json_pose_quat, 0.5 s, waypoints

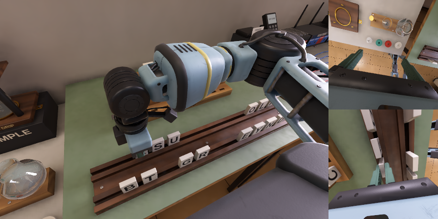R 413 -54 911, 0 1 -100, -100 1 0, 11. L 402 381 1117, 0 0 -100, 0 -100 0, 110. Base. Head -24 46. Camera 195 -33 1290, 63 -28 -72, -41 -91 0
{"right": {"position": [0.413, -0.054, 0.911], "rotation": [0.004, -0.704, 0.710, 0.001], "gripper": 0.011}, "left": {"position": [0.402, 0.381, 1.117], "rotation": [0.000, -1.000, 0.000, 0.000], "gripper": 0.110}, "base": [0.000, 0.000, 0.000], "head": [-0.420, 0.804]}

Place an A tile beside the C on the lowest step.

{"right": {"position": [0.464, -0.081, 0.974], "rotation": [0.005, -0.704, 0.710, 0.001], "gripper": 0.000}}
